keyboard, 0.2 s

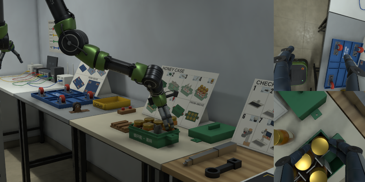R 130 424 1443, 33 94 0, 6 -2 -100, 50, tips 0 -34 145, 12 33 147, -12 34 147. L -822 258 2262, 2 97 24, 76 -17 63, 126, tips 0 75 145, 12 -74 147, -12 -74 147. Base. Camera 507, 0 19 98, 100 0 0

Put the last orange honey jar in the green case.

R> d1 r9 w2 z3
